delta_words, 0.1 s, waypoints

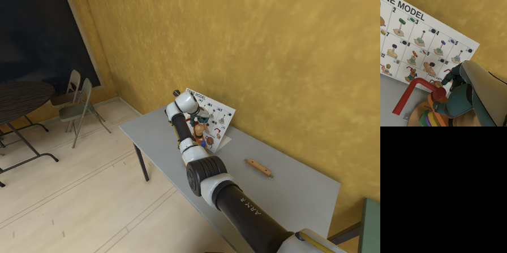R 38 486 640, -11 98 15, 78 0 62, 24, tips 15 20 125, 15 74 126, 6 43 74, -10 40 66, -22 39 59. Base. Camera 721, 0 63 78, 100 0 0

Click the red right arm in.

R left 1 down 3 tipaway 0 close 12t500510500i500490500m500500500r500500500l501501499 B500500500
